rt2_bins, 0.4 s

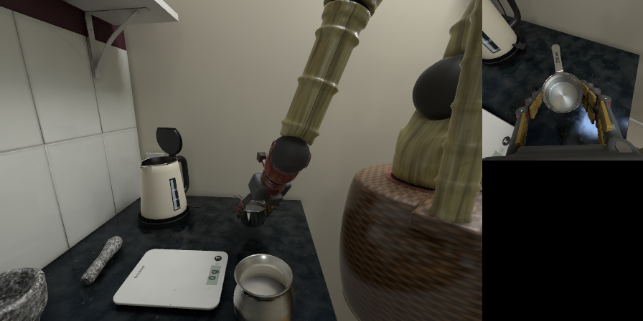R 393 215 81, 62 -17 -77, -28 -96 -1, 76. Camera -79 620 400, 77 -59 -25, -61 -79 -1

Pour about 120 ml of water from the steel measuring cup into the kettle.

0 156 160 178 128 129 147 126
